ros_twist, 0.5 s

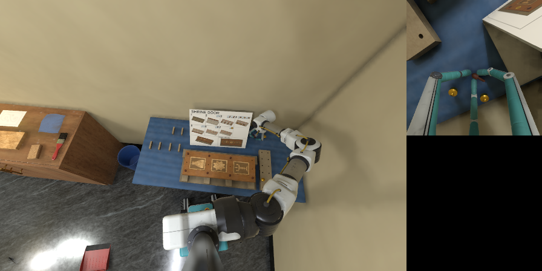R 547 -488 11, 0 0 -100, 96 28 0, 17, tips 0 -15 199, 13 7 199, -14 7 199. Base. Camera 36 -19 1234, 43 -5 -90, -13 -99 -1

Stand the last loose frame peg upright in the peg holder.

twist: {linear: {x: 0.000, y: 0.000, z: 0.000}, angular: {x: 0.00, y: 0.00, z: 0.00}}
gripper: {position: 0.014}
thumb: {thumb_x: 0.000, thumb_y: 0.002, thumb_z: 0.000}
index: {index_x: -0.003, index_y: 0.001, index_z: 0.000}
middle: {middle_x: 0.002, middle_y: -0.003, middle_z: 0.000}
cmd_vel: {linear: {x: 0.000, y: 0.000}, angular: {z: 0.000}}
